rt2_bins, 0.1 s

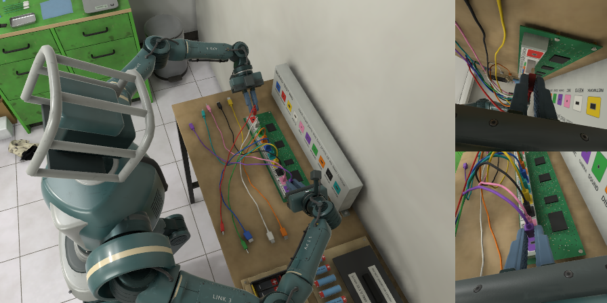R 538 -23 74, -1 82 -57, 100 1 0, 12. L 537 305 74, 0 -82 -57, 100 0 0, 10. Base. Camera 155 -513 1112, 19 53 -82, 94 -33 0

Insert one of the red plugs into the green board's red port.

0 127 128 125 129 128 128 255 128 128 126 128 128 128 255 128 128 128
